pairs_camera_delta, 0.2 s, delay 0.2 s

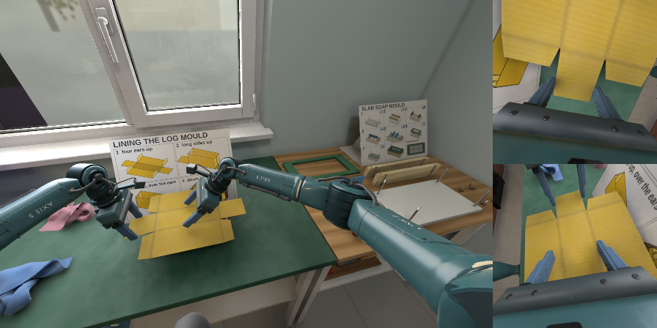R -184 151 607, -69 66 29, -22 -57 79, 80. L -343 189 593, 19 76 62, 24 58 -78, 71. Base. Camera 1411, 0 -81 -59

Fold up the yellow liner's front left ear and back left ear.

R: position x=-5 y=+1 z=+3 | L: position x=+0 y=+0 z=+0 grip=-15 | base forward=+0 left=+0 turn_left=+0.0
